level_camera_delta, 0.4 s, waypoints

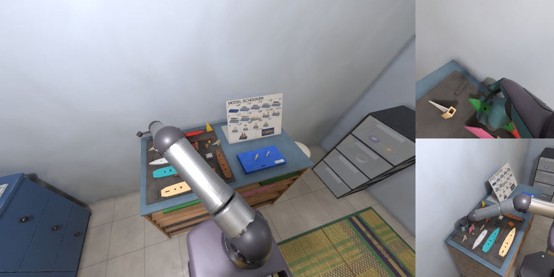R -309 744 669, 5 100 4, -33 -2 95, 21, tips 14 28 124, 23 63 125, 6 65 125, -10 43 56, -22 42 51. Base. Head -16 47. Camera 811, 0 74 67, 100 -1 0

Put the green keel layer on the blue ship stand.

R573447509502537500485t500513496i499494498m500493498r500500500l501500500 B500500500
